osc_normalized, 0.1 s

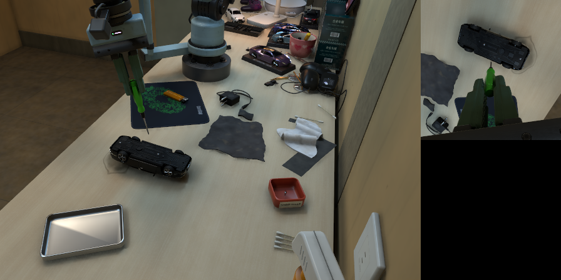R 325 -330 174, 15 14 -98, -26 -95 -18, 14. Camera 901 -485 484, -70 40 -60, 47 88 4

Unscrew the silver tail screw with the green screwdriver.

[-0.026, -0.080, 0.003, 0.039, 0.027, -0.192, 0.89]
